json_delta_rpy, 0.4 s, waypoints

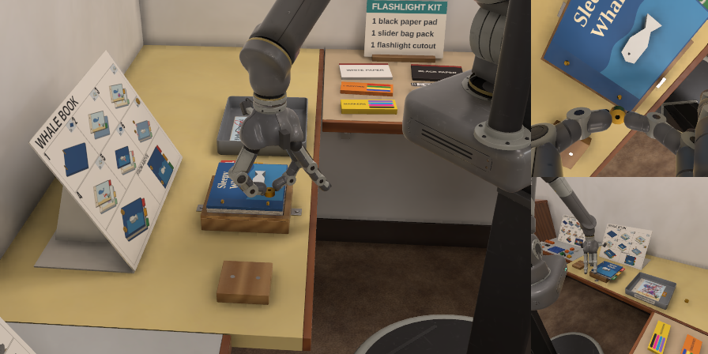R 271 380 93, 0 0 -100, -15 -99 0, 14, tips 0 -21 158, 30 108 170, 0 15 160, -30 104 173. Base. Camera -636 1039 804, 69 -50 -52, -59 -81 -1

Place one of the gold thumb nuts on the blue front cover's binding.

{"arm": {"position": {"x": 7.6, "y": -2.2, "z": -10.3}, "rotation": {"roll": 0.2, "pitch": 0.2, "yaw": 0.1}, "grip": 0.00, "thumb": {"thumb_x": 0.0, "thumb_y": 4.2, "thumb_z": -1.8}, "index": {"index_x": 0.0, "index_y": -0.1, "index_z": -0.3}, "middle": {"middle_x": 0.0, "middle_y": -6.4, "middle_z": -2.9}, "ring": {"ring_x": 0.0, "ring_y": 4.4, "ring_z": -3.0}}}
